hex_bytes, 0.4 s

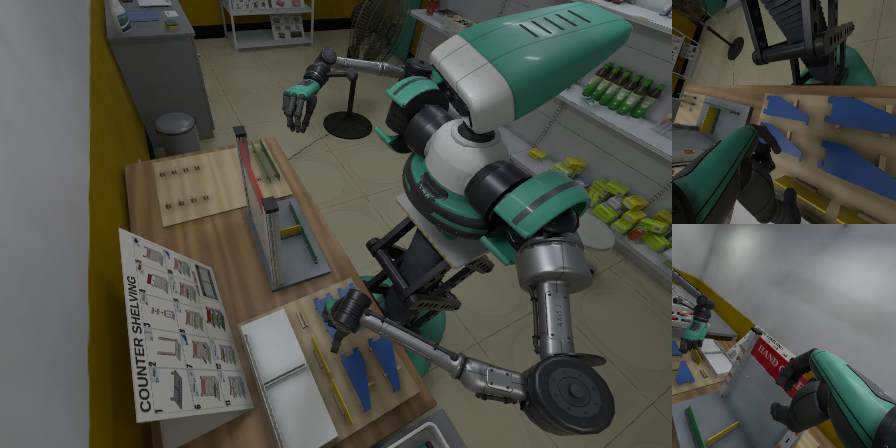R -60 488 782, -12 85 -50, -47 -50 -73, 24, tips 15 28 124, 23 66 125, 6 66 125, -10 40 66, -21 39 60. L 69 749 292, -21 93 -29, -18 -33 -93, 34, tips 15 -13 109, 15 -80 111, 6 -44 75, -10 -40 66, -22 -39 60. Base. Camera 1582, 7 75 66, 100 -9 0

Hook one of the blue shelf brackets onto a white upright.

800800800800800800C108008008008008008008008008008008008008008008009949398CB8B080DD67A61800800800800800800800800800800800800800800800800800800
